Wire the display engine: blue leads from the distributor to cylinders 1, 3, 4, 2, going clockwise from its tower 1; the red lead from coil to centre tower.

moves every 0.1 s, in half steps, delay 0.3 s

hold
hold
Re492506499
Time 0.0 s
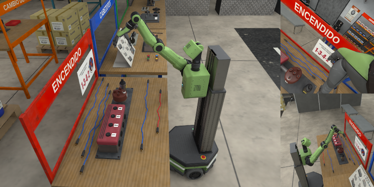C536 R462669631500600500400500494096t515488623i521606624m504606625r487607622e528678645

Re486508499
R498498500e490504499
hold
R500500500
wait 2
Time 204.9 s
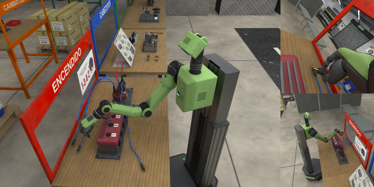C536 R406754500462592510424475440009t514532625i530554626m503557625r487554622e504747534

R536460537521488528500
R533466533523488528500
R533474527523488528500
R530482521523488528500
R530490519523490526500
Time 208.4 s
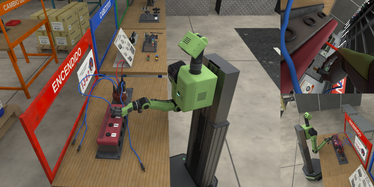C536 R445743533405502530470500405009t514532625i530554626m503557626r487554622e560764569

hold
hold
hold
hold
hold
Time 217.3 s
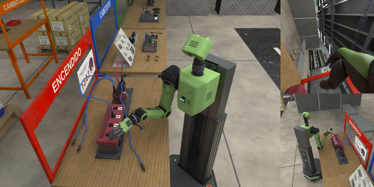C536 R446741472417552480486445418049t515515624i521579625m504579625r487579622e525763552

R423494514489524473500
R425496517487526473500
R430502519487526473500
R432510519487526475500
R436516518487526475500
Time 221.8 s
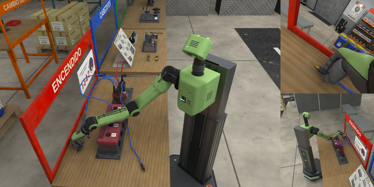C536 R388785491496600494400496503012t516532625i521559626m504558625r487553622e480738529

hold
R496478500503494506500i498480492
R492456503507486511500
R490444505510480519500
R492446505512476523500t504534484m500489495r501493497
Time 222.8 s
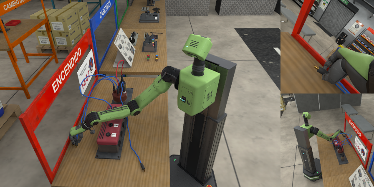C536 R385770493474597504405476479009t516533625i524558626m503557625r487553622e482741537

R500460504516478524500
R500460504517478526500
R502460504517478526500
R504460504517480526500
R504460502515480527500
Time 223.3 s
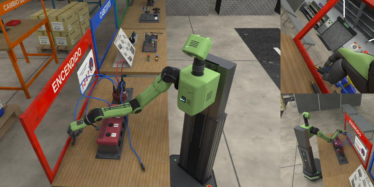C536 R384758495451587510420460455009t516533625i524558626m503557625r487552622e484743544

R504462502517480526500
R506462503517482526500
R508462503517482526500
R510462501517482528500
R512462499517482528500
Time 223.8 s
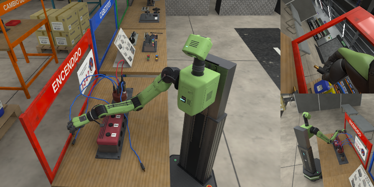C536 R384747496429570511441451435009t516533625i524558626m503557625r487552622e486743552

R514462499517482528500
R516462498519482528500
R518462496519484528500
R520460494519486526500
R521458492519486526500
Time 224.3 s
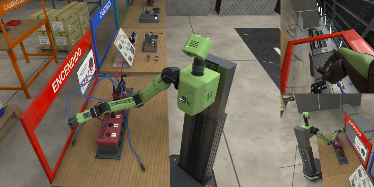C536 R386737496414550507465451421009t516533625i524558626m503557625r487552622e488743561

R523456492521488528500
R525452491525490528500
R527446489527496526500
R527444489528502521500
R527442493529510513500
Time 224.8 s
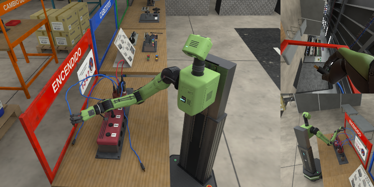C536 R391724494403525503487461409009t516533625i524558626m503557625r487552622e488741567

R530444497529516507500
R535458507523510506500
R536472521517502506500
R534480539513492509500
R531480545511482509500
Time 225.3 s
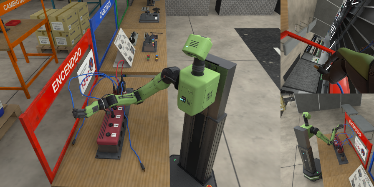C536 R400708493401509513485486402009t516533625i524558626m503557625r487552622e486740563

R530476539513480505500
R530474523516482500500
R521482508
hold
hold
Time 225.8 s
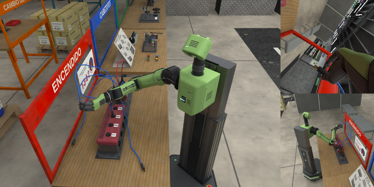C536 R408703502400502503497496400009t516533625i524558626m503557625r487552622e484713592

R498502502500500500500
R500500502
hold
hold
hold
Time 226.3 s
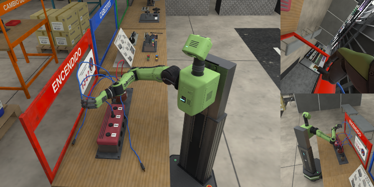C536 R410701502400503500500499400009t516533625i524558626m503557625r487552622e483709594

hold
hold
B494500499
B483500498
B470500496
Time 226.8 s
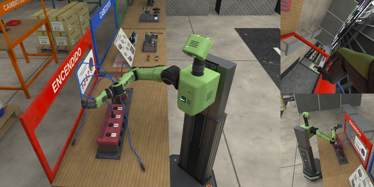C536 R410701502400503500500499400009t516533625i524558626m503557625r487551622e483709594

B459500494
B450500492
B443500492
B438501491
B435501491
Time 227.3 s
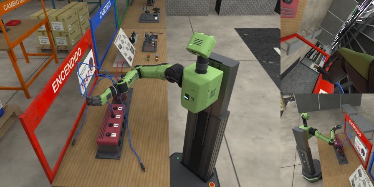C536 R422701516400503502498499400009t516533625i524558626m503557625r487551622e497709606

B435501492
B437500493
B442500493
B449500493
B459500493
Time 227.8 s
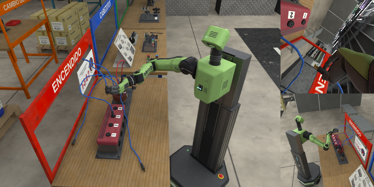C536 R449701543400503505495499400009t516533625i524558626m503557625r487551622e526709631

B470500495
B481500497
hold
hold
hold
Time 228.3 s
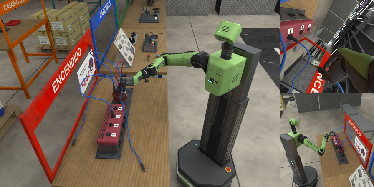C536 R465701560400502507493499400009t516533625i524558626m503557625r487551622e544709646

hold
R502498502
hold
hold
hold
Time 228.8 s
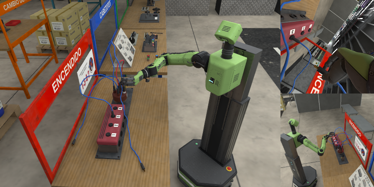C536 R464701559400503507493499400009t516533625i524558626m503557625r487551622e544709646

hold
hold
hold
hold
hold
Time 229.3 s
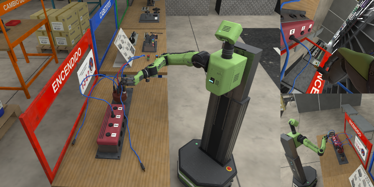C536 R464701559400503507493499400009t517533625i524558626m503557625r487551621e544709646

hold
hold
hold
hold
hold
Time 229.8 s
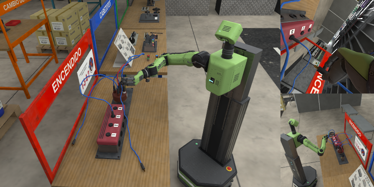C536 R464701559400503507493499400009t517533625i524558626m503557625r487551621e544709646

hold
hold
hold
hold
hold
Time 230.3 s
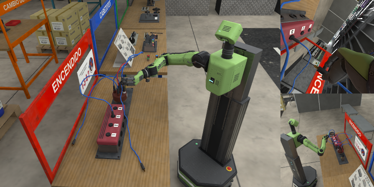C536 R464701559400503507493499400009t517533625i524558626m503557625r487551621e544709646

hold
R487528495500502502500
R473558491502502504500
R460576486504506504500
R456584482506510501500
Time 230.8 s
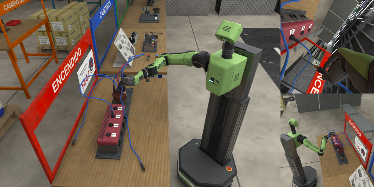C536 R464702559400502507493500400009t517533625i524558626m503557625r487551621e545714644

R463588475508510499500
R475588472510506497500
R480586484508502495500
R482582498504498496500
R486570505
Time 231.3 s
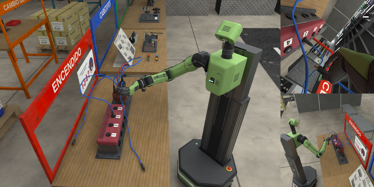C536 R454724555401500514486504401009t517533625i524558626m503557625r487551621e552742622

R494554505500496498500
R500530502
hold
hold
hold
